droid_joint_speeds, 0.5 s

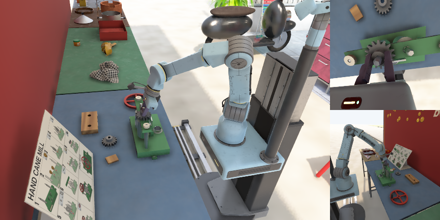R joints -55 28 -77 120 41 48 115, 519 -26 982, 39 -1 -92, 0 -100 1, 27. Torso joints 437. Base. Camera 690 934 1650, -23 -79 -57, -97 24 5

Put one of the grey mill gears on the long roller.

[0.01, -0.01, 0.01, 0.01, 0.01, -0.01, -0.02, 0.48, 0.000, 0.000, 0.000, 0.000]
